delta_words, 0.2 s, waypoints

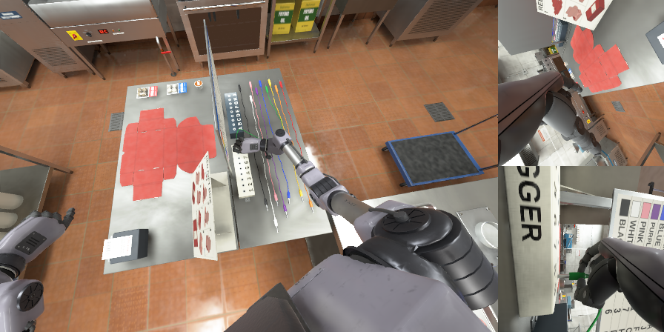R -70 765 422, -72 40 57, -69 -40 -60, 2, tips 14 34 108, 22 56 109, 5 46 62, -12 44 56, -28 41 50. L -573 490 19, -77 49 40, -59 -33 -74, 71, tips 15 12 123, 26 -104 124, 5 -44 74, -11 -40 66, -27 -37 59. Base. Head -34 69. Camera 843, 0 93 36, 100 0 0

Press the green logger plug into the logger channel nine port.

R right 1 down 13 near 1 tipaway 0 close 1t503513494i499488492m500500501r500500500l500500501 L up 1 tipaway 0 open 1t500500500i500499500m500500500r500501500l500500500 B500500500 E503499
